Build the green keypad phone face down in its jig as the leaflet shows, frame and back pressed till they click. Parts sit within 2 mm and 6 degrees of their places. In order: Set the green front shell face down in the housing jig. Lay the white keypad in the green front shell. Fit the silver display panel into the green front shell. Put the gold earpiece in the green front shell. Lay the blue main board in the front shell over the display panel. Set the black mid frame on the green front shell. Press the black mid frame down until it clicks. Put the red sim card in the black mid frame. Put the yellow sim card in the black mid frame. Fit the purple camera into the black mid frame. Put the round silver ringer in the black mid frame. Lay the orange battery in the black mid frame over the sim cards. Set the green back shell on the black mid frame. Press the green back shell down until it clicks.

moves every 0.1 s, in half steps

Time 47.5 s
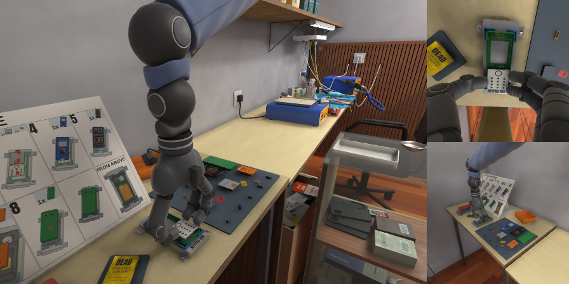C521 R483583349500600502558499582034t500471659i515527660m485527661e536450429

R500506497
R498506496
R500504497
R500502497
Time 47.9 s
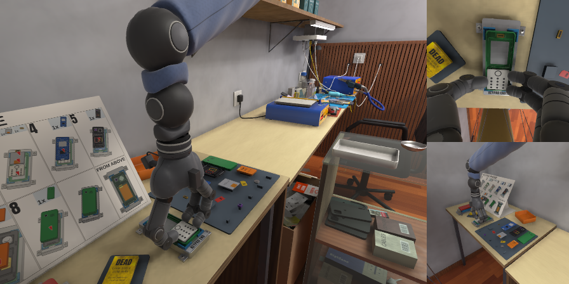C521 R482584349501600502558498581034t500470659i515527660m485527660e536451428

hold
hold
Rt500502500i500498500m500498500
Rt500501500i500499500m500499500
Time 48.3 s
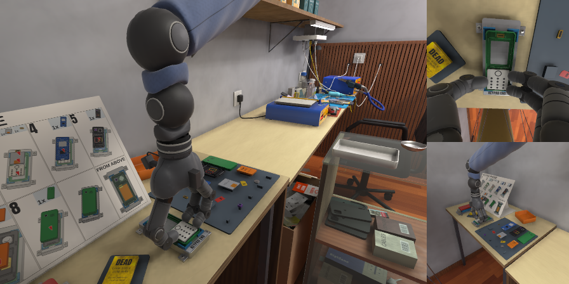C521 R482584349501600502558498581034t500471659i515527660m485527660e536451428

Rt500499500i500501500m500501500
Rt500497500i500502500m500502500
hold
hold
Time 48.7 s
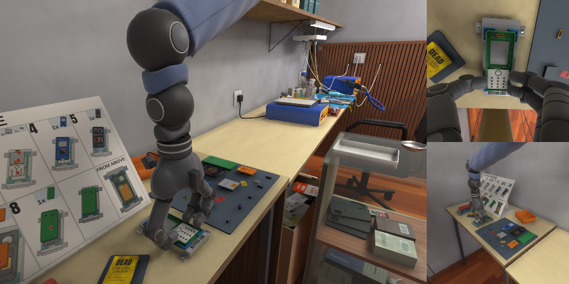C521 R483584349501600502558498581038t500469658i515529660m485529660e536451428

hold
hold
R500492497501500501500
R501484499t500498501i500501500m500501500
R506472505502500510500
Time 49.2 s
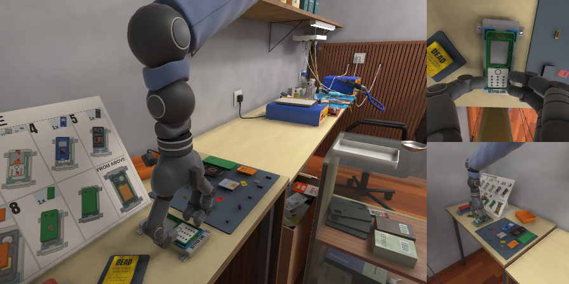C521 R483583349500600502558498581039t500468659i515529660m485529660e536450428

R511462515504500517500t500500499i500501500m500501500
R526462537505500524500t500501500m500501500
R538470556504498528500t500501500
R549482574507498531500
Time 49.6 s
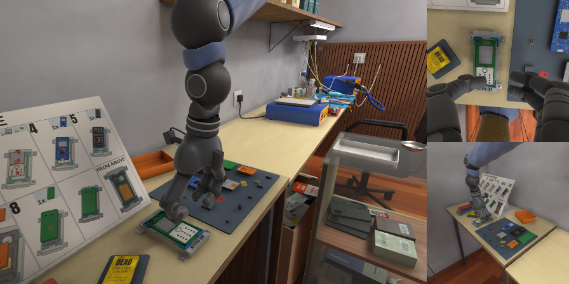C521 R488576359481598506557506582040t500468659i515530660m485530660e547445438

R552488582510500528500
R551494584510500522500e595494567
R550498585509500514500
R548500584509500502500
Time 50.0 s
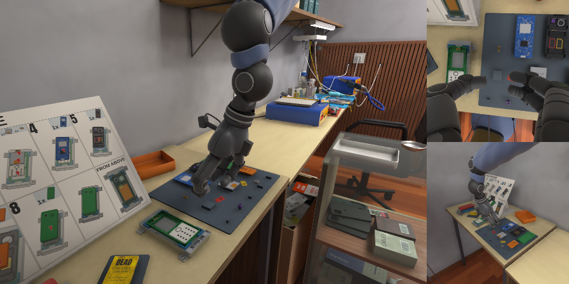C521 R498575377468594512556508582040t500468659i515530660m485530660e566443452

R548504584504502493500
R541508577499502483500
R536514568495500476500
R524522548491500471500e523494510
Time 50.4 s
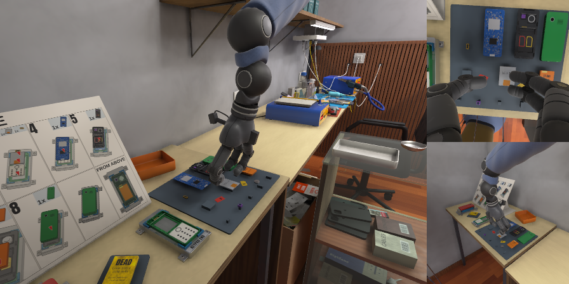C521 R507578393480597511557503582040t500468659i515530660m485530660e581442460

R513528533490500469500e500502500
R504526514489500474500e483508492
R500520503490500478500
R499510499492502485500
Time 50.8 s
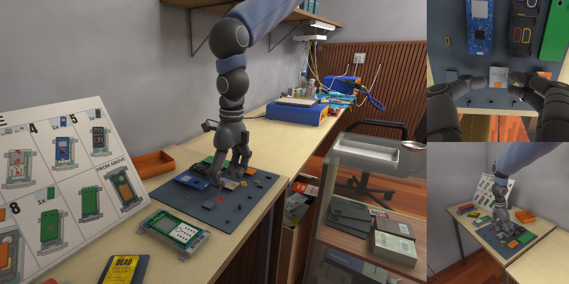C521 R509583396497600504557499582040t500468659i515530660m485530660e578442459

R500506497497500492500
R500500497500500497500
hold
R500498497
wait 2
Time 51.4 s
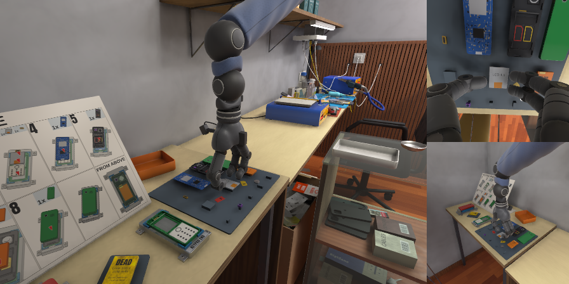C521 R509584396500600502558498582040t500468659i515530660m485530660e577443458

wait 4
R501502499
R501506499
R501508499
R500506497
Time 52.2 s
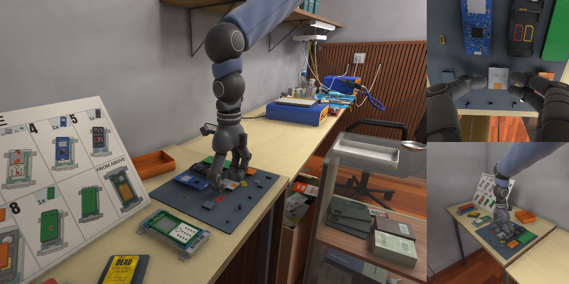C521 R509585396500600502558498582040t500468659i515530660m485530660e577444458

R500504497
R500502497
hold
Rt500505500i500496500m500496500
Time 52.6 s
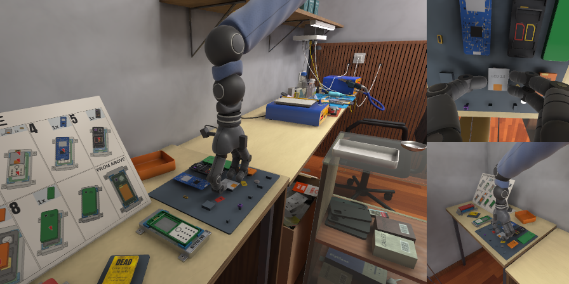C521 R509586396500600502558498582040t500468659i515530660m485530660e577445458

Ri500495500m500495500
Rt500505500i500495500m500495500
Rt500503500i500496500m500496500
Rt500499499i500499499m500499499
Rt500501498i500498499m500499499
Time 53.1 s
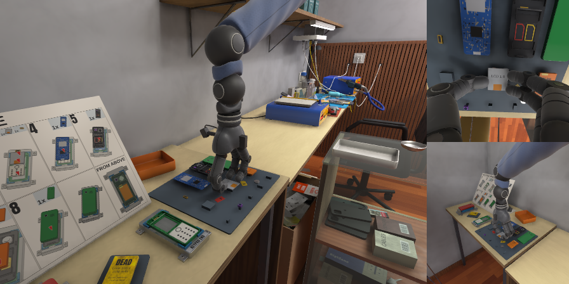C521 R509586396500600502558498582032t500472659i515526661m485526661e577445458

hold
Rt500503499i500498500m500498500
Ri500498499
hold
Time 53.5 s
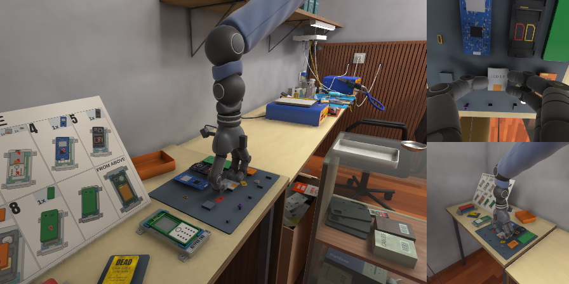C521 R509586396500600502558498582032t500472659i515526660m485526660e577445458

Ri500497499m500497499
hold
hold
R500490497
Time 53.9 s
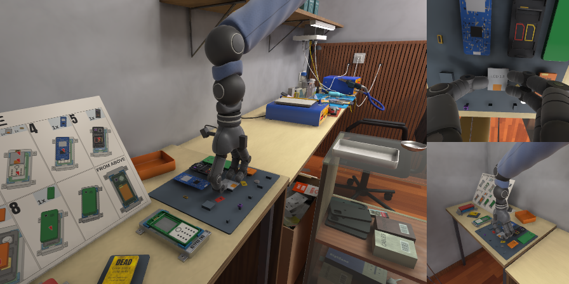C521 R509586396500600502558498582032t500471659i515526660m485526660e577445458

R500482497
R497468494
R492456488
R474452469
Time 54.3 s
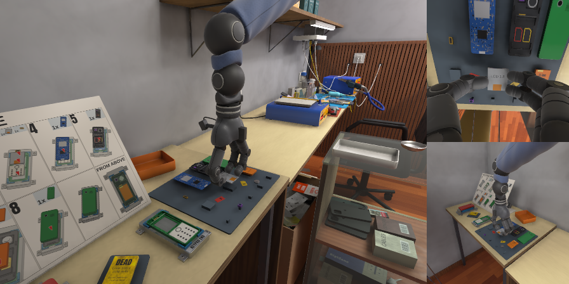C521 R508581395500600502558498582032t500471659i515526660m485526660e577441458

R455458451
R439470434
R431482424e417496452
R429492420
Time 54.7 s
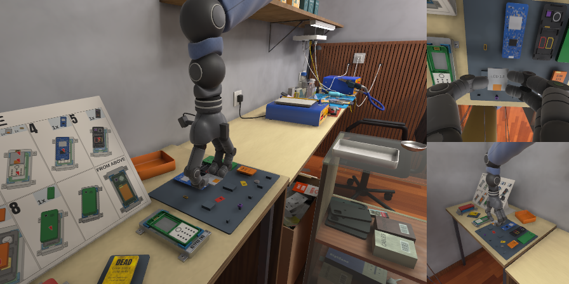C521 R497574383500600502558498582032t500471659i515526660m485526660e563438450

R430496423
R431500421
R432500423
R437506430
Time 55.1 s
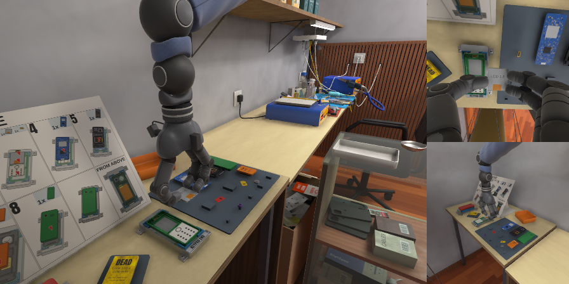C521 R480574365501600502558498582032t500471659i515526660m485526660e546441438

R444514436
R458522451
R471528466
R485526484e484518485
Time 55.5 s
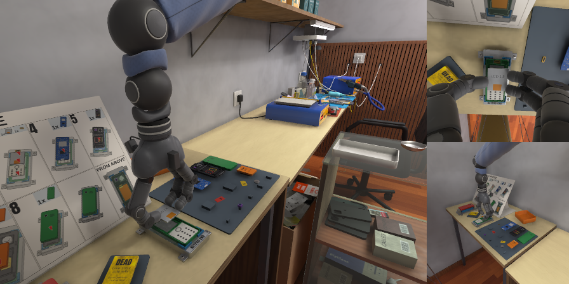C521 R473579357501600502558498582032t500471659i515526660m485526660e536446429

R495522493500500500500
R501512499
R501506499
hold
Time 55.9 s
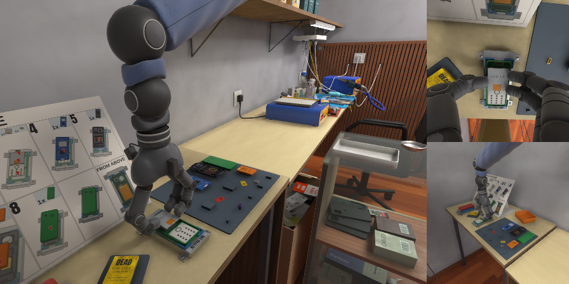C521 R472583356501600502558498582032t500471659i515526660m485526660e535448427

hold
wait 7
R500500497
R500502497501502501500
R501504499
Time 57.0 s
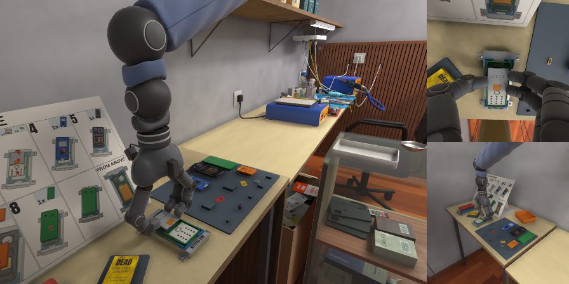C521 R472583356500600502558498581032t500471659i515526660m485526660e535448427

R501504499
R501504499501500501500
R500504497
R500502497
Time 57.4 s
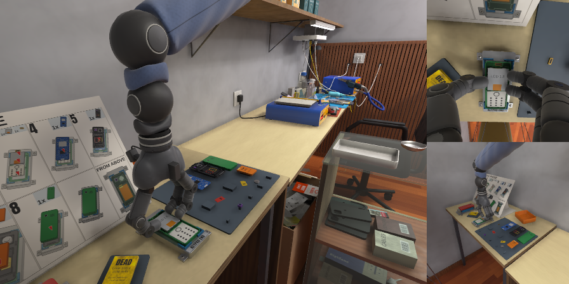C521 R472584357500600503558498581032t500471659i515526660m485526660e535449427

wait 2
Rt500502499i500498499m500498499
Rt500501500i500499500m500499500
Rt500499500i500501500m500501500
Rt500498500i500502500m500502500
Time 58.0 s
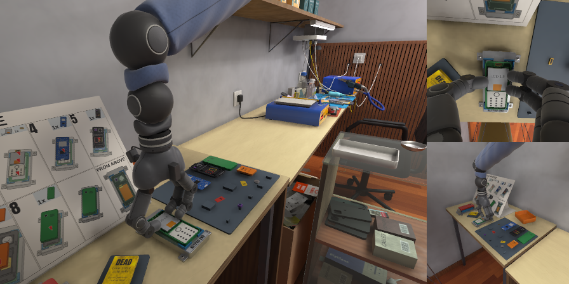C521 R472584357500600503558498581033t500471659i515526660m485526661e535449427

Rt500497500i500503500m500503500
hold
hold
hold
Rt500499500m500502500
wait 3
R500496497
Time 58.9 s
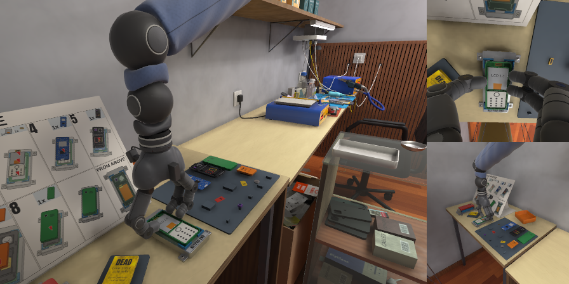C521 R472584357500600503558498581038t500468658i515529661m485529660e535449427

R500492497500502503500t500505500i500495499m500496500
R501486499500508508500t500509500i500493499m500492500
R504478498501516517500t500503499i500498499m500498499
R507470501500528524500t500501500i500497500m500497500
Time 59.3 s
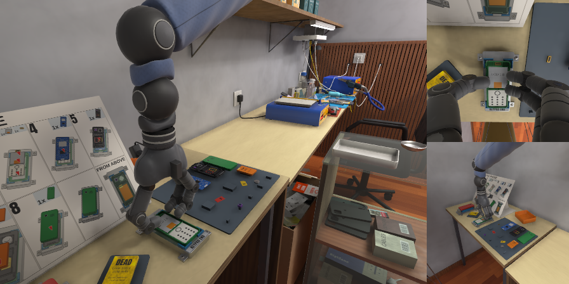C521 R472582357494600503563501578027t500475658i515524660m485524660e538448430

R510466504499542528500t500501500i500495500m500495500
R516470512495554533500i500495500m500495500
R524476519490562534500t500504500i500495500m500495500
R530484527486564530500t500504500m500497500
